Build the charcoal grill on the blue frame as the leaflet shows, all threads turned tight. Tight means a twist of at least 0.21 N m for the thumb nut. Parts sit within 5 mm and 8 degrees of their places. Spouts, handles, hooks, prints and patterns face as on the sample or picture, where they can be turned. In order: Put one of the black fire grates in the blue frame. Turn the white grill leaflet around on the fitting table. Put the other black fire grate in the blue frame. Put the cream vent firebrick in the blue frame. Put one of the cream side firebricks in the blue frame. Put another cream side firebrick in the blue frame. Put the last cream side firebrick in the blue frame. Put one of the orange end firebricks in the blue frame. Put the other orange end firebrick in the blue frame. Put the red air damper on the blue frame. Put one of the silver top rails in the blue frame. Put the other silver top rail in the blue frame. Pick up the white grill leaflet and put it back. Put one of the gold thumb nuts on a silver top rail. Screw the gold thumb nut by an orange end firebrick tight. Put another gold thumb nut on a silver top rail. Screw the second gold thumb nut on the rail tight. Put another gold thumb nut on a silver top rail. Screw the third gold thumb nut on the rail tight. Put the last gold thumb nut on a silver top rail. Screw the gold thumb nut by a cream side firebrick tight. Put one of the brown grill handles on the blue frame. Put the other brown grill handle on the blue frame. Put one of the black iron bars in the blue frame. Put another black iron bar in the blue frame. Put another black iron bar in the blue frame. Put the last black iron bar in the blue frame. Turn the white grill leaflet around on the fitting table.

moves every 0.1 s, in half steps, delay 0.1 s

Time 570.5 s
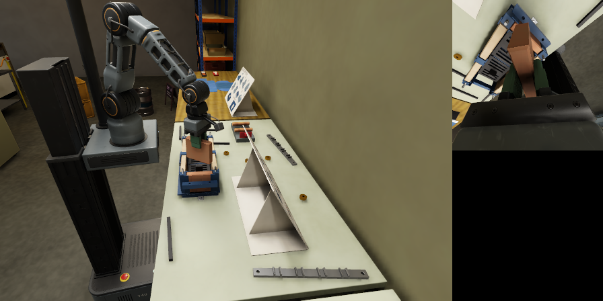C530 R482613446500600499454499411022e419511476

R488460608502476500500
R488464608502476500500
R488466608502476500500
R487468610502474500500
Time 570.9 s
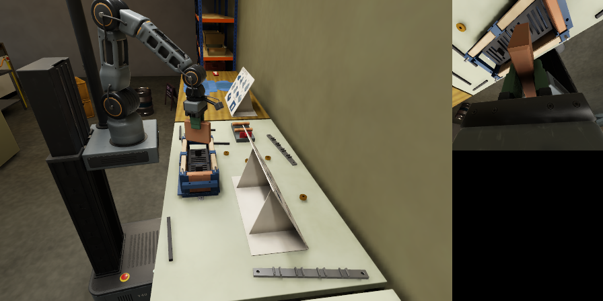C530 R479605469501600499470499405022e407509483

R487476610502474502500
R487482610502474502500
R488492606502476500500
R489502600500478500500
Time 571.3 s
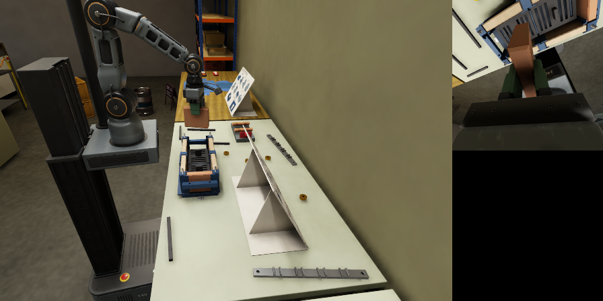C530 R476600492500600499489499401022e401508485

R492516588500480500500
R493528578502482500500
R494540566502486500500
R494552554502488500500
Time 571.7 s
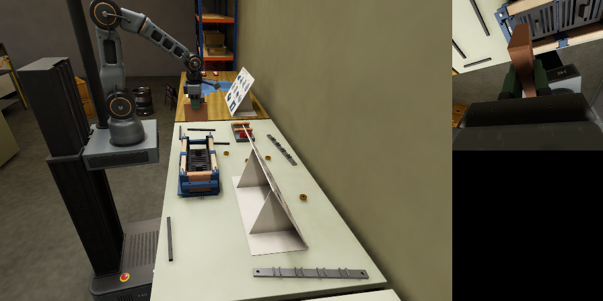C530 R473603511501600499504499400022e404508486

R496566542500492500500
R498574530500494500500
R501564518
R500546508
